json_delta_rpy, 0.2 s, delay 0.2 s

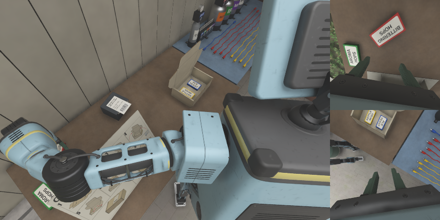R 598 -152 332, 1 19 -98, 99 11 3, 36. L 51 796 111, -12 -13 -98, 78 -63 -1, 82. Base. Camera -127 364 858, 52 -4 -86, 4 -100 7

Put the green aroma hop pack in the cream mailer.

{"base": {"forward": -16.4, "left": 15.7, "turn_left": 3.9}}
